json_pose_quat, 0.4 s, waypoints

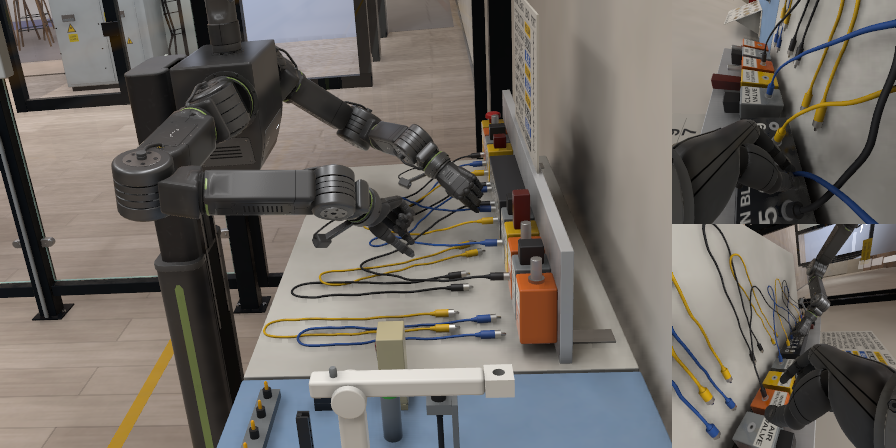R 416 -403 172, 65 2 -76, 0 100 3, 20, tips 13 17 105, 13 62 106, 5 37 62, -8 34 55, -18 32 50. L 551 11 66, 59 22 -78, -38 93 -3, 0, tips 11 -24 107, 15 -36 103, 6 -37 53, -8 -36 47, -19 -35 43. Base. Camera 476 -1630 721, -13 92 -38, 99 10 -10
{"right": {"position": [0.416, -0.403, 0.172], "rotation": [0.344, 0.007, 0.939, 0.015], "gripper": 0.020, "thumb": [0.013, 0.017, 0.105], "index": [0.013, 0.062, 0.106], "middle": [0.005, 0.037, 0.062], "ring": [-0.008, 0.034, 0.055], "little": [-0.018, 0.032, 0.050]}, "left": {"position": [0.551, 0.011, 0.066], "rotation": [0.331, -0.187, 0.924, 0.050], "gripper": 0.000, "thumb": [0.011, -0.024, 0.107], "index": [0.015, -0.036, 0.103], "middle": [0.006, -0.037, 0.053], "ring": [-0.008, -0.036, 0.047], "little": [-0.019, -0.035, 0.043]}, "base": [0.000, 0.000, 0.000]}

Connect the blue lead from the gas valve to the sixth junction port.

{"right": {"position": [0.419, -0.403, 0.171], "thumb": [0.012, 0.016, 0.104]}, "left": {"position": [0.549, 0.015, 0.064], "rotation": [0.341, -0.054, 0.939, 0.003], "thumb": [0.014, -0.048, 0.099], "index": [0.017, -0.026, 0.098], "little": [-0.018, -0.035, 0.043]}}
